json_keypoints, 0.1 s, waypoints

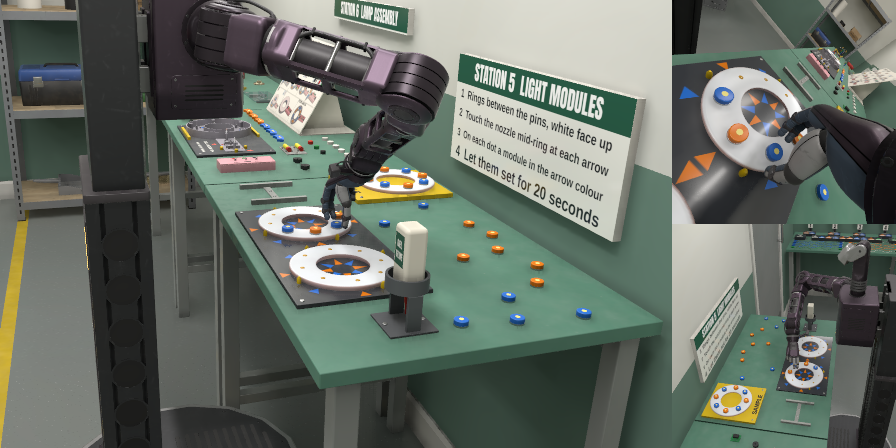R 315 -39 817, 0 0 -100, -18 98 0, 42, tips 12 12 104, 20 67 105, 5 67 105, -8 34 53, -18 33 48. Base. Camera -170 -1339 1303, 33 88 -34, 94 -34 4
{"arm": {"points": [314.8, -39.0, 936.8, 320.2, -69.7, 816.8, 309.3, -8.4, 816.8], "thumb": [12.1, 11.9, 104.5], "index": [20.3, 66.9, 105.0], "middle": [5.3, 66.7, 105.0], "ring": [-7.9, 34.0, 52.9], "little": [-18.2, 33.1, 47.6]}, "base": [0.0, 0.0, 0.000]}

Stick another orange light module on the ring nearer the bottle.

{"arm": {"points": [349.1, -59.7, 953.5, 351.7, -90.8, 833.5, 346.3, -28.3, 833.5], "thumb": [12.1, 11.0, 104.5], "index": [20.3, 67.5, 105.4], "middle": [5.2, 66.4, 105.0], "ring": [-7.9, 33.5, 54.8], "little": [-18.1, 33.1, 49.3]}, "base": [-0.1, 0.0, 0.000]}
